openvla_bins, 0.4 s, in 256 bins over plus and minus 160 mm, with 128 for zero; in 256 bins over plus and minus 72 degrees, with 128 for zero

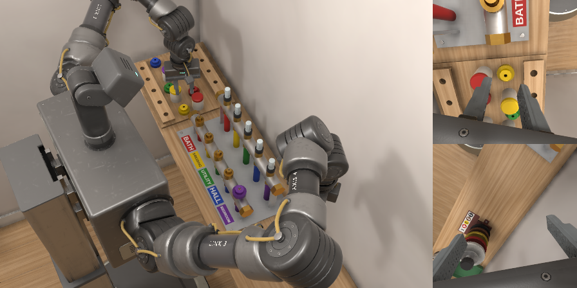R 217 148 1168, 1 59 81, 34 -76 55, 110. L -106 -180 1702, 2 59 80, -99 10 -5, 37. Base. Camera 1422, -1 -59 -81

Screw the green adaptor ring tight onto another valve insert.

128 128 128 128 128 128 255 92 76 186 128 113 107 85 128 128 128
